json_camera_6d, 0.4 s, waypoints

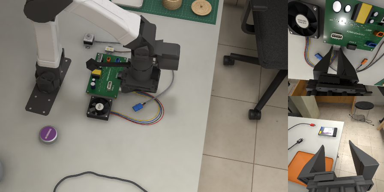R -232 483 921, 88 19 43, 13 78 -61, 75. L -55 -25 1363, -4 50 87, 18 -85 50, 20. Camera 1184, 3 -50 -86
{"right": {"position": [-0.232, 0.483, 0.921], "rotation": [0.457, -0.593, -0.663, 0.130, 0.782, -0.610], "gripper": 0.075}, "left": {"position": [-0.055, -0.025, 1.363], "rotation": [-0.982, -0.181, 0.057, 0.185, -0.847, 0.498], "gripper": 0.020}}

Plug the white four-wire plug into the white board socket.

{"right": {"position": [-0.232, 0.483, 0.921], "rotation": [0.457, -0.593, -0.663, 0.130, 0.782, -0.610], "gripper": 0.075}, "left": {"position": [-0.058, -0.033, 1.351], "rotation": [-0.982, -0.159, 0.100, 0.188, -0.847, 0.497], "gripper": 0.010}}
